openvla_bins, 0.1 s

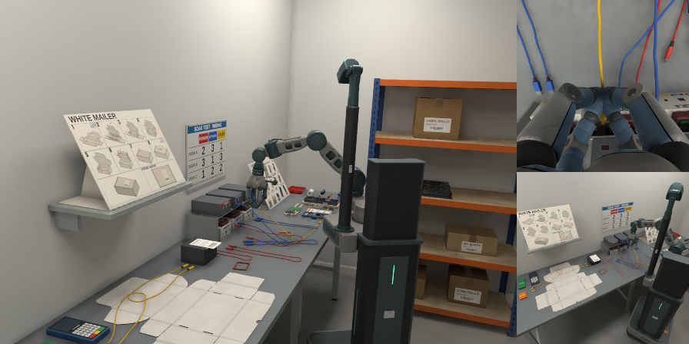R -13 168 2194, -7 97 22, -94 1 -35, 0, tips 0 -8 158, 9 0 158, 0 8 158, -8 0 158. Base. Camera 731, 3 -98 -20

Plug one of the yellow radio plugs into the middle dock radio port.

126 141 131 127 125 128 0 128 128 128 128 128 128 128 128 128 128 128 128 128 128 128
